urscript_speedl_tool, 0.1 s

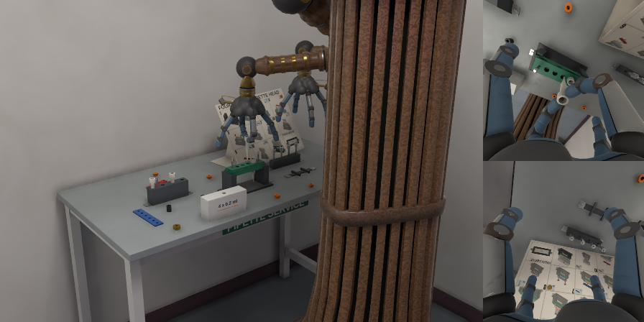R 258 707 2421, 0 100 0, -97 0 -23, 195, tips 0 -110 179, 109 0 179, 0 109 179, -109 0 179. L 17 716 2123, 0 100 0, -32 0 95, 15, tips 0 18 162, 116 0 177, 0 -17 162, -116 0 177. Base. Camera 909, 0 35 94, 100 1 0

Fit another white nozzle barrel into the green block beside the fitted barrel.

speedl(in_tool([0.000, 0.000, 0.000, 0.00, 0.00, 0.00]), a=5) # right
rq_move(0) # right
set_thumb([0.000, 0.000, 0.000]) # right
set_index([0.000, 0.000, 0.000]) # right
set_middle([0.000, 0.000, 0.000]) # right
set_ring([0.000, 0.000, 0.000]) # right
speedl(in_tool([0.001, -0.011, 0.062, 0.13, 0.04, 0.00]), a=5) # left
rq_move(255) # left
set_thumb([0.000, 0.000, 0.000]) # left
set_index([0.000, 0.000, 0.000]) # left
set_middle([0.000, 0.000, 0.000]) # left
set_ring([0.000, 0.000, 0.000]) # left
set_base([0.000, 0.000, 0.00])
